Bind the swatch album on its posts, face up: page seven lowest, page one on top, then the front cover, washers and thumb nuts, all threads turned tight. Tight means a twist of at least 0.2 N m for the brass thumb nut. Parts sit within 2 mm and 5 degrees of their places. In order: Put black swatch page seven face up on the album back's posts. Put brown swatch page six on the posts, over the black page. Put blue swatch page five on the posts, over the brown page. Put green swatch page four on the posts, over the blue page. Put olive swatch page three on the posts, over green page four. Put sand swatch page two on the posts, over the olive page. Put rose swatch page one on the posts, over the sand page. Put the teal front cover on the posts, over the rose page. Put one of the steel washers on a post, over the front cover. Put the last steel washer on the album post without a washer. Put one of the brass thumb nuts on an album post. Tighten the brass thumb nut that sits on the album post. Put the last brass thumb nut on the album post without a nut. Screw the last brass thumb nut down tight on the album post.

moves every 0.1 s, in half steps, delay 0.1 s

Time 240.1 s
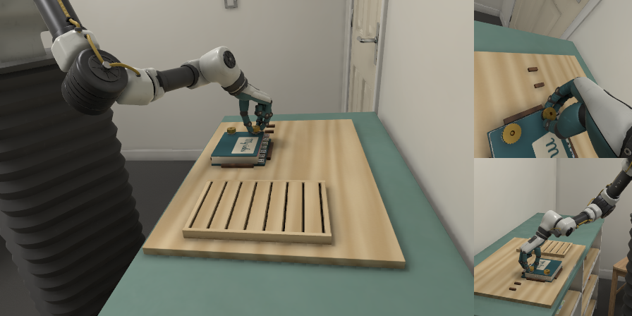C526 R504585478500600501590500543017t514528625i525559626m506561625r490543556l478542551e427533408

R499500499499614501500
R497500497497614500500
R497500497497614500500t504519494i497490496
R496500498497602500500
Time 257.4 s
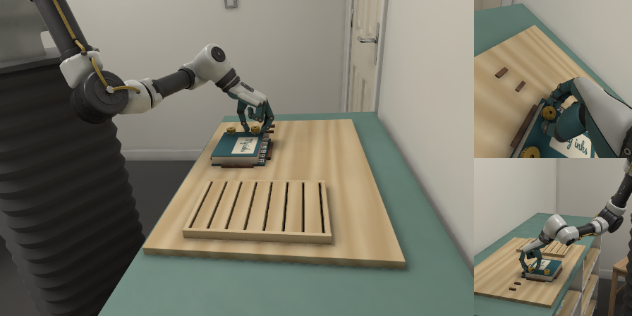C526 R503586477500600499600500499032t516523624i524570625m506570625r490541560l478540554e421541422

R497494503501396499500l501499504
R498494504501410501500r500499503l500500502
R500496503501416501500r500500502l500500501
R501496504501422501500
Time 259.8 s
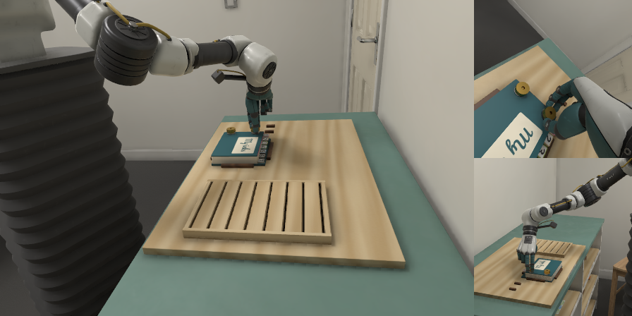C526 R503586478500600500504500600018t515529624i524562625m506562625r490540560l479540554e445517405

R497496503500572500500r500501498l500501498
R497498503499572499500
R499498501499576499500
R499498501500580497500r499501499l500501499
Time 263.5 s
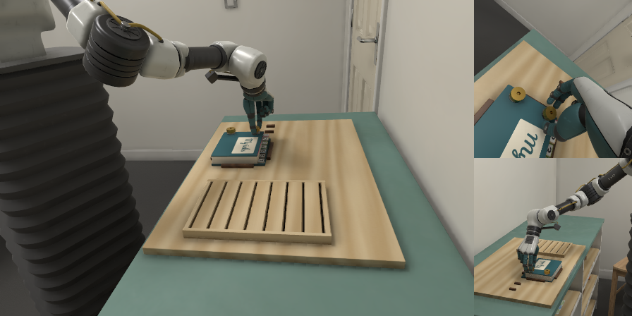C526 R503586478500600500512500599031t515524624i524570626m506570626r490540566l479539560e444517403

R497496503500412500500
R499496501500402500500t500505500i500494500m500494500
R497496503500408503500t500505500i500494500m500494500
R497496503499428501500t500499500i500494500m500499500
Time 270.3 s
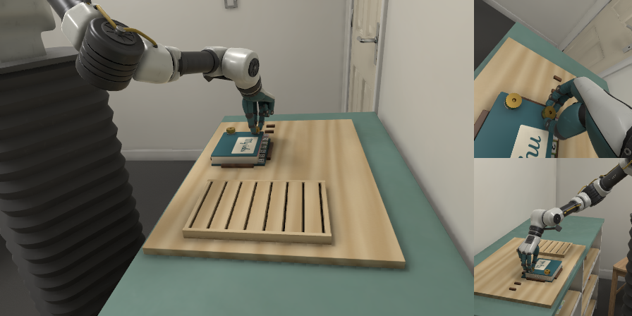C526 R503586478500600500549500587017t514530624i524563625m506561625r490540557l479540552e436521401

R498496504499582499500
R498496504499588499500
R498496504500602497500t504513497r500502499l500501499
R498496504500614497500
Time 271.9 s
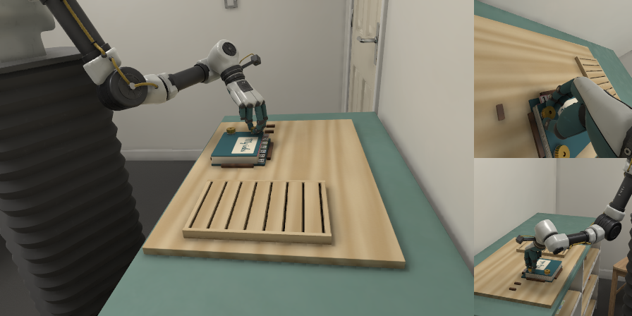C526 R503586478500600500558500418017t515530624i523563625m506561625r490543556l478542551e424544449

R500496500500450500500t500497500i500503500m500503500
R501498501500420500500t500496500i500504500m500505500
R499498501500398500500t500495500i500505500m500508500r500499504l500499503
R499496501500386500500i500503500
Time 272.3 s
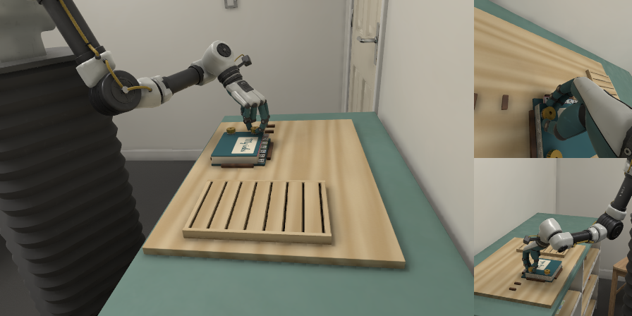C526 R503586478500600500581500442024t515527624i524567626m506564625r490543556l478542551e421545441

R499496501500382500500t500499500r500497504l501498506
R497496503501382499500m501500500r500499505l500499503
R497496503501384499500r500499505l500500503
R497496503501396501500r500500504l500500502
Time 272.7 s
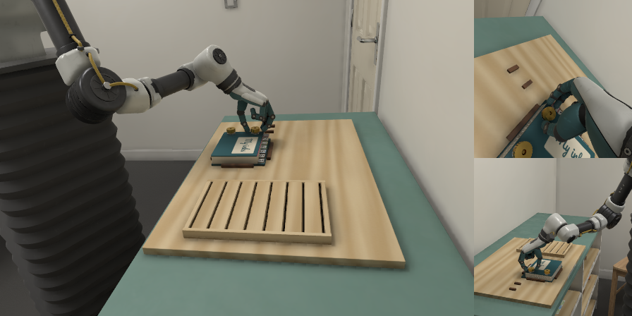C526 R504586478500600499598500521031t515524624i524569626m506570625r490540562l478540556e422538415

R500496503501408501500
R500496503501418501500
R499496501500424500500r500500501l501500501
R499498501500428500500
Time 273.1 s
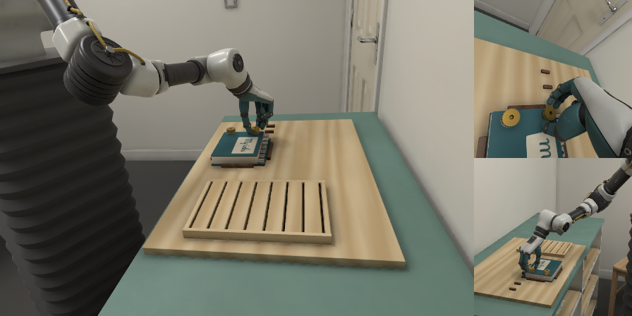C526 R503586478500600499562500578031t515524624i524569626m507569625r490540565l478540558e434523402

R501498501501428501500
R500498500500428503500l500499501
R499494501500424500500
R497494503500420500500t500505500i500495500m500496500
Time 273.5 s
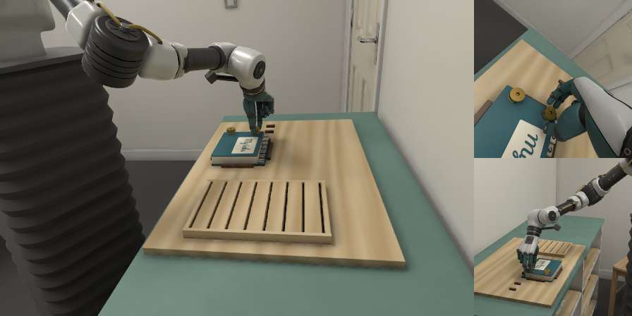C526 R503586478500600499515501599031t515524624i524569626m507569625r490540566l479540559e443517403

R497496503500412500500
R497498503501400501500t499505500i500494500m500495500
R497496503500408503500t499504500i500494500m500495500
R497496503499426501500t499499500i500499500m500495500
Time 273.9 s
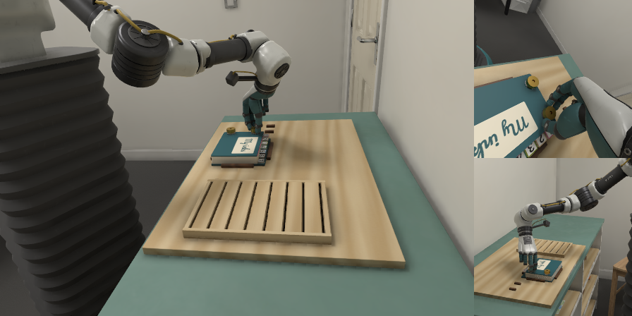C526 R503586478501600500454500589022t516528624i524565626m507565625r490540566l478539560e450522419

R496496501497454500500m500495500
Rt500504499i500496499m499500500
R497498497499512499500t501511498i499494499m499499499r500500498l501500499
R497498497500540500500t501512497i499494498r500500497l501500497
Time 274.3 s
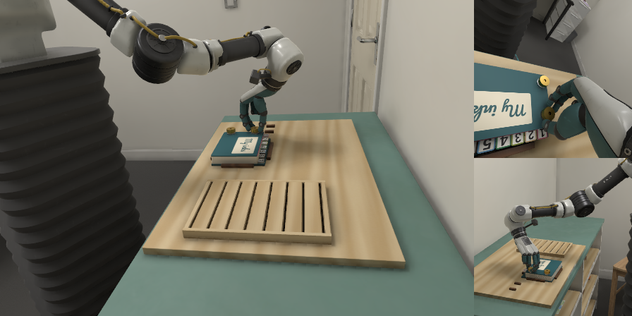C526 R503586478500600500425500566020t515527625i524563626m506561625r490540566l478539560e453524433

R497496497500568500500t501512497i499494498m500497498r500500497
R499498499500590500500t503513497i499492498m500496498r500500497l501500497
R497496500500596500500t504513497i498491498m500495498r500500497
R497496500500590500500t504514496i498490497m500494498r500500497l501500498
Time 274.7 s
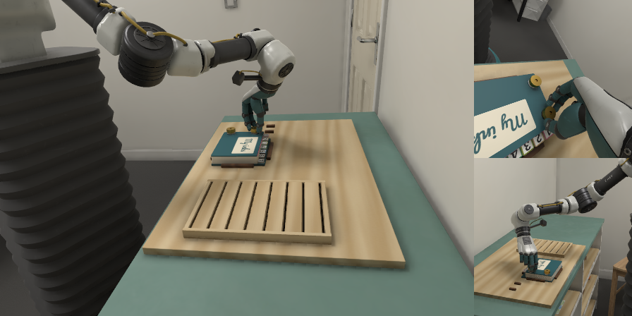C526 R504586478500600500460500592017t513530624i524563626m506562625r490540563l479539557e449521417

R497498503501582499500r500500497l500500498
R497498503501578499500l500500498
R497496503501576499500t505515496r500501497l500501498
R497496503501574499500
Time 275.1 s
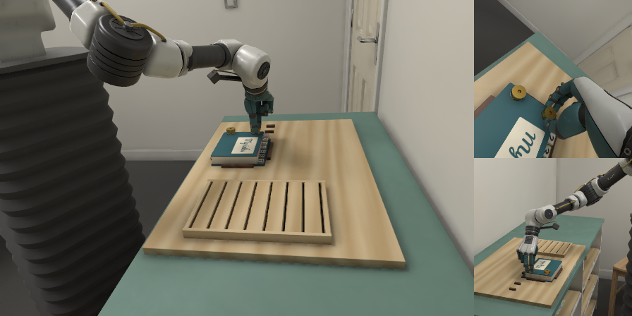C526 R503586478500600500526500597017t513530624i524562626m506561625r490540559l479539553e441518401

R497496503501574499500
R497496503499578499500r499501499l500501499
R497498503499582499500
R500498503499592499500
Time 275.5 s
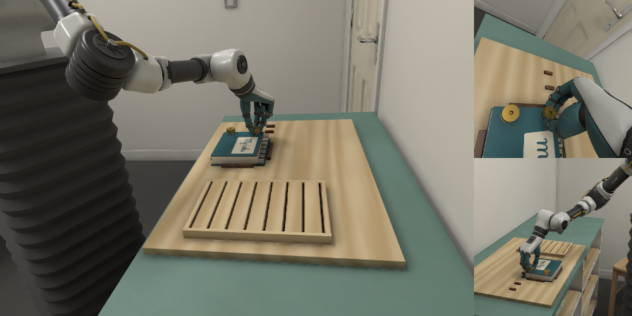C526 R503586478500600500572500569017t514530624i524562626m506561625r490541557l479541552e430527404

R499498501499604499500t505515496i498490497r500501499l500501499
R499498501499614499500
R499498501499618499500
R500496503499620499500
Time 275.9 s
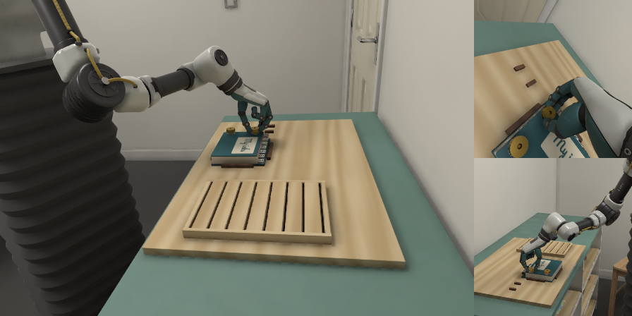C526 R503586477500600500599500513017t515530624i524563626m506561625r490542556l478542551e422539417

R500498503499620499500
R499496501499608499500
R499496501497586500500
R499496501499558501500
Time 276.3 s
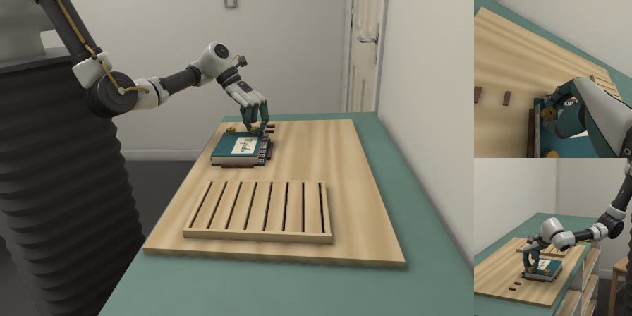C526 R503586477500600501577500436017t515529625i524562626m506560625r490542556l478542551e421545442

R499496501500528500500
R499496501
hold
hold
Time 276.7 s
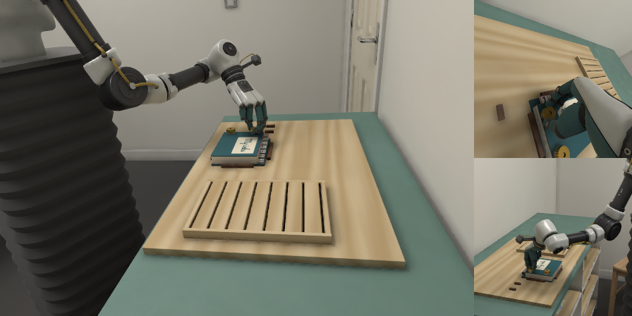C526 R503586478500600501558501418017t514530624i524562626m506561625r490542556l478542551e424544449

hold
hold
R500496503
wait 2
Rt506515495m500496498r500501499
hold
Rt505512497i498491498m500497499r500501500
Rt502505499i499497499m500498499r500500501
Rt500499500i500501500m500501500r500499500
Rt500497500i500503500m500503500
Rt500495500i500505500m500505500
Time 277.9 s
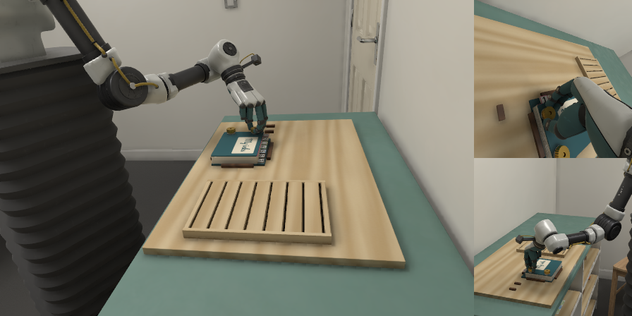C526 R503586478500600501558500418019t514529624i524563626m506562625r490542556l478542551e424544450

Rt501494500i500507499m500507500r500499502l500499501
Rt501497500i500505499m500506500r500499506l501498505
Ri500502500m500503500r500499505l500499504
Rl500499503
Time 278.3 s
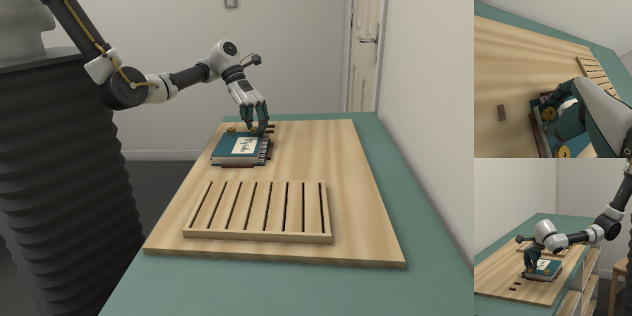C526 R503586478500600501558500418032t514523624i524570625m506569625r490541559l478540553e424544450

Rt500501500r500500502l501498503
Rr500500502
Rr500500502l501499502
Rr500500502
R500498500500498500500r500500502l500501501
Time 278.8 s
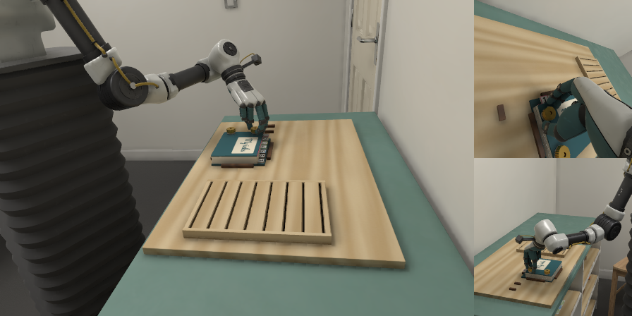C526 R503586478500600501558500418031t515524624i524570626m506570625r490540564l479538558e424544450

R500500500500478500500r500500502
R500502503499452499500l500501501
R499502501499420499500
R499498501500396500500l500500501
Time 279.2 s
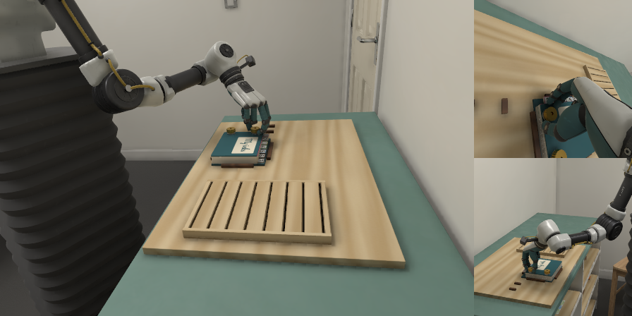C526 R504587478500600500575500434031t515524624i524570626m506570625r490540566l479539559e422545446

R497496500500382500500
R496496501500378500500
R497496503500378500500
R497496503503382500500
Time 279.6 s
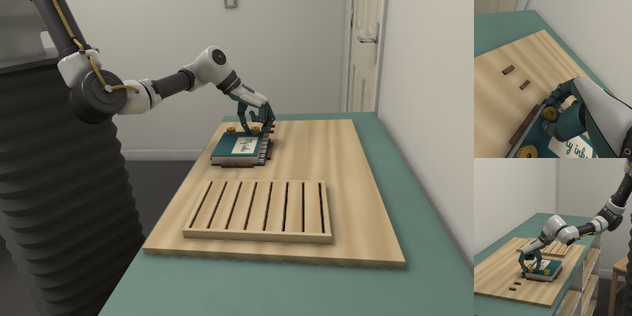C526 R504587478500600499599500511031t515524624i524570626m506570625r490540566l479539560e420542422

R498496504503400500500
R498496504503426500500t500505500i500494499m500496500
R498496504500456500500
R499496501500484500500t500505500i500494500m500496500
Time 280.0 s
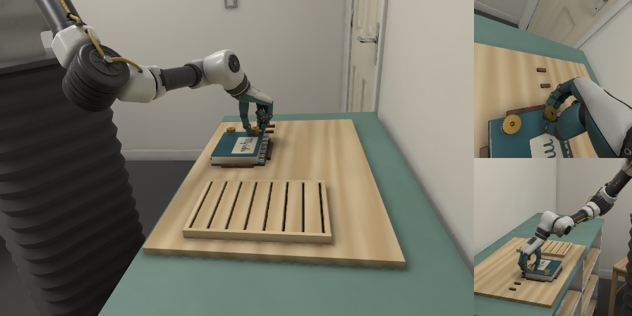C526 R503587478500600500571500570024t515527624i524566625m506567625r490540566l479539560e431527404

Rt500499500i500496500m500496500
Ri500496500m500496500
Rt500499500i500495500m500496500
Rm500501500
Rt500502500i499500500m500499500
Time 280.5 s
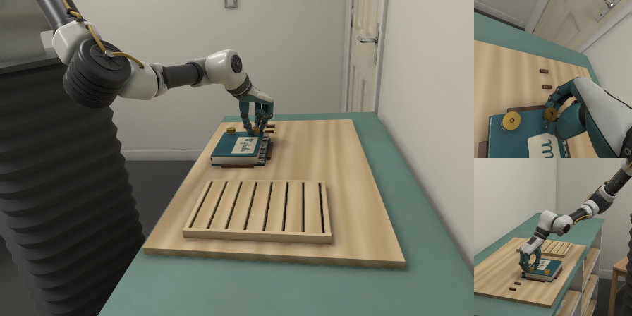C526 R503587478500600500571500571021t515526625i524560626m506563625r490540566l479539560e432526403

Rt501512497i499496498m500495498r500500499l500500499
Rt502519495i498492497m500491497r500500497l501500497
R499498501500504500500t501516495m500493497
R499498501500534500500t501518495i498491497m500492497r500500497l501501497
R499498501500570500500t502520493i498490496m499490495r500500497
R499498501500596500500t503522493i498489496m499489495l500500498
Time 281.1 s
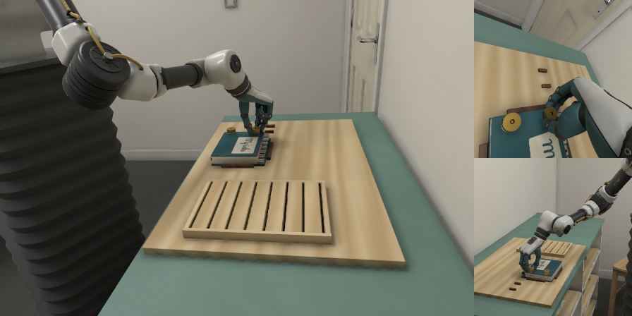C526 R503587478500600500577500564017t514529624i524560625m506562625r490540563l479539556e430528404

R500498500500610500500t505525491i498488495m499487494r500500497l500500498
R500498500500618500500t506527490i497487495m500486494l500500498
R500498500497622500500t507528489i497487495m500485493r500501497l500501498
R499498501497622500500t508528489l500501498
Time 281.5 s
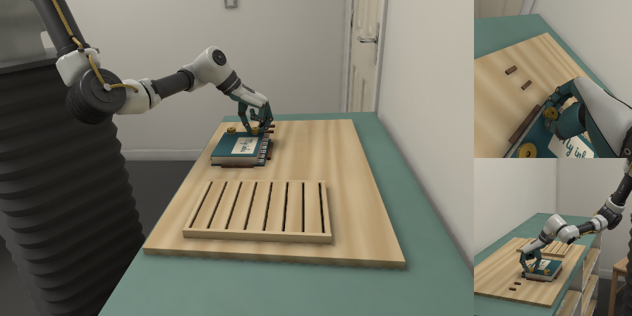C526 R504587478500600501599500483016t511530624i524559625m506563625r491540559l479540553e419544431

R497498500499624501500t510528489r499501498
R496496498499602501500
R494496497499554501500t515527490m498483492r499501499l500501499
R493496498499518501500
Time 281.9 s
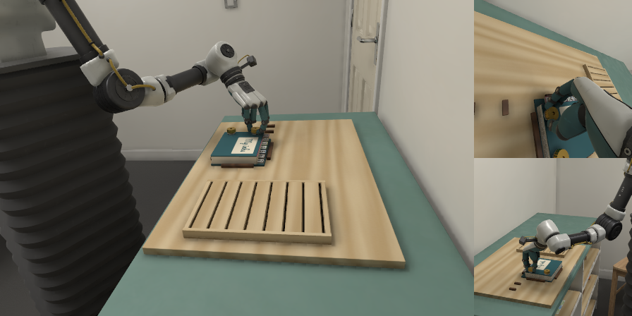C526 R504587478501600500564500423014t506531623i524557624m507564625r490541557l479541552e423545448

Rt518527490m498482492r500502499
hold
Rt519527489
Rt511516496i498493498m500490496
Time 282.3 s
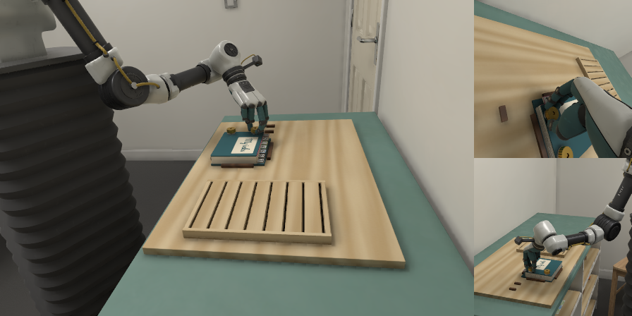C526 R504587478501600500558499418014t507531623i524557624m506564625r490543556l478542551e424544451

Rt500502500i500499500m500499500r500499500
Rt499498500i500501500m500502500
Rt500496500i499503500m500504500
R494498497t502493500i499509499m500506499r500499502l500499501
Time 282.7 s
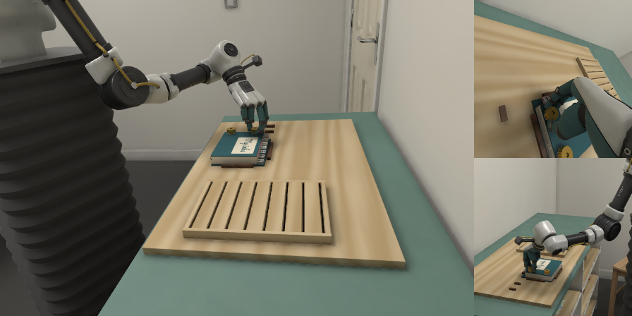C526 R504587478500600500558499418018t506530623i525560625m506566626r490542556l478542551e424544451

Rt505494501i499509500r500499504l500498504
Rt506497501i499509500m500501500l500499503
Rt506499501i499503501r500499506l501499505
hold
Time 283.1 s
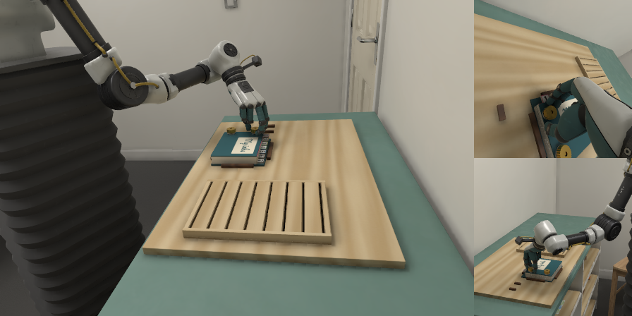C526 R503587478500600500557500418032t512524624i524571625m506571625r490541560l478540554e424544450

Rr500500504l501499504
Rr500500502l500500502
Rr500500502l500500502
Rt501500500
R500496500501492499500
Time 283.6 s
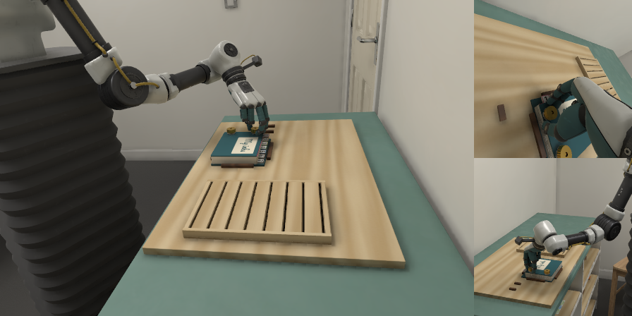C526 R504587478500600500558500418032t514523624i523570626m506570625r490540565l479539559e424544450

R499496499501478499500
R497498497500458500500
R499498499500438500500
R497496500500424500500
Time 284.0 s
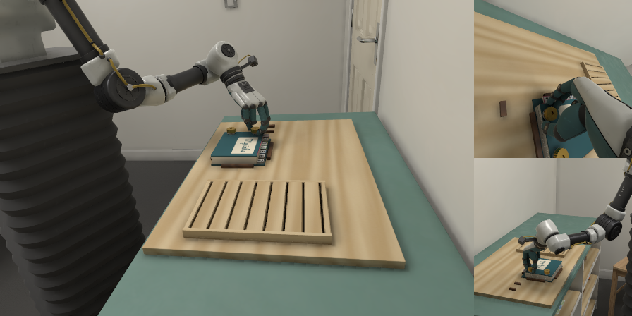C526 R504587478500600500569500428032t515523624i523570626m506570625r490540566l479539560e422545446

R497496500500420500500
R497496503500428500500
R499498501501442499500
R499498501501462499500t500505500i500494500m501495500
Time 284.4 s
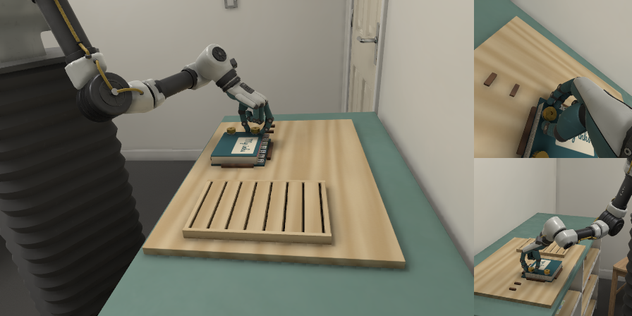C526 R504587478500600500598500479032t515523624i523570626m506570625r490540566l479539560e419543427

R499498501500482500500
Rt500505500i500493500m500495500
Rt500500499i500493500m500495500
Rt500499500i500493500m500495500
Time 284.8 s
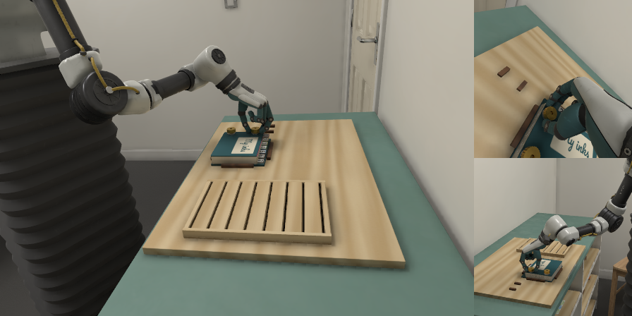C526 R504587478500600500600500492022t515527625i523564626m507565625r490540566l479539560e420542424

Rt500501500i500497499m500499500
Rt501513497i499494497m499496498r500500499l500500499
Rt503526492i498489495m499491495r500500497l501500497
Rt504534486i497484493m499486493
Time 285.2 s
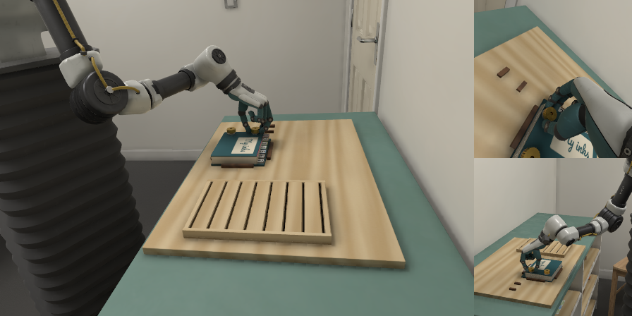C526 R504587478500600500600500492019t515527624i524561626m506562625r490540566l479539560e420542424

R499496501t503532488r500500497l501500497
R500496500500522500500i497483494r500500497
R500496500500568500500i498483494r500500497l500500498
R499496499500606500500t502525491i499486495m500489495r500500497l500500498
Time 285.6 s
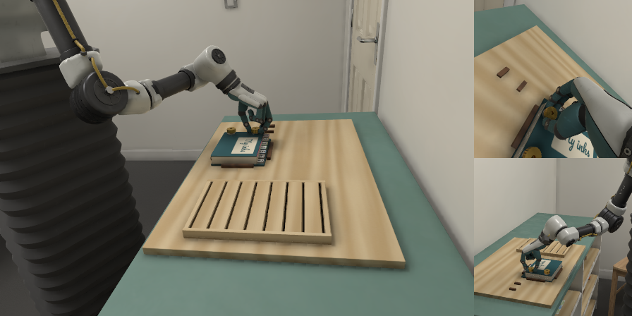C526 R504587478500600500599500486016t515530624i523560625m505561625r490540562l479539556e420543426

R497496500497622500500i498488496m500488495r500500497l500501498
R496496498497600500500t509528489i497488495m500485493l500501498
R496496498497552500500t513530488i496487495m499483492r500501498l500501498
R494494497500516500500t515529488l500501498
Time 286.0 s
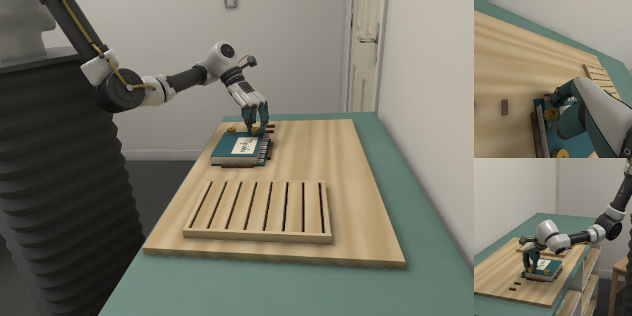C526 R504587478500600500560500420014t507532623i525557625m507564625r490540558l479540553e424544450

hold
Rt516529488m500482491r499501499l500501499
hold
Rt510517495i498492497m500490496
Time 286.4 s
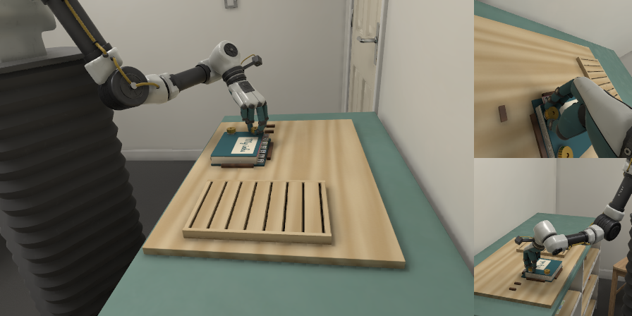C526 R504587478501600500558500418013t507532623i525557625m506563625r490542557l478542551e424544450

Rt501502500i500499500m499499500r501499501
Rt500498500i500502500m499502500l500499500
Rt500496500i500504500m499504500
Rt502493500i499511500m500508500r500500502l500500501
R497496497500500500500t505493501i499512500m501505500r500499502l500500503
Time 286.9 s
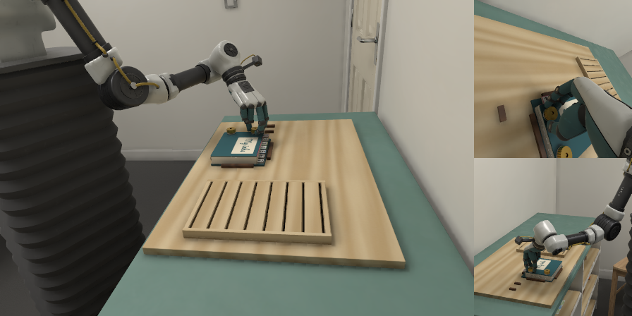C526 R504587478500600500557500418024t507527623i525563625m504568626r491541558l478541551e424544450

Rt506496501i498509500m501502500r499500504l501499503
Rt505499501i499502500m501499500r499500504l501498505
R500498503t503501500r500499503l501499504
Rt502501500r500500502l500499504
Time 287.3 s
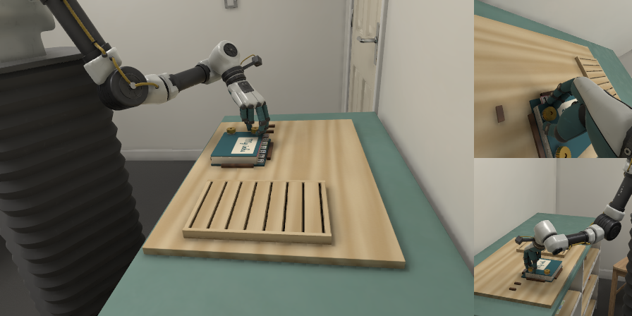C526 R504587477500600500557500418032t513523624i524571625m506570626r490540563l479539557e424544450

Ri500499500r500500502l500500502
Rr500500502l500500502
Rr500500502
R497496500500492500500
R499496501500478500500
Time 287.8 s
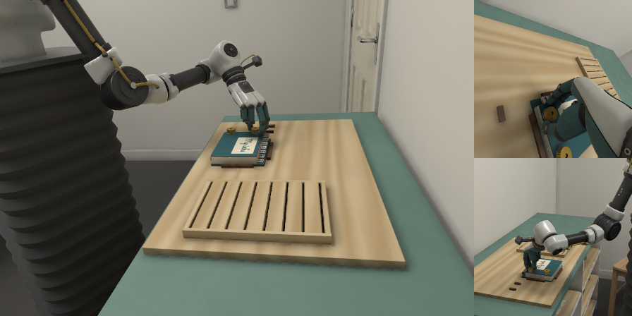C526 R504587478500600500557500418031t514524624i524570625m506570626r490540565l479539559e424544450

R499498501500458500500
R497498500500438500500
R497496500500426500500
R497496500500420500500
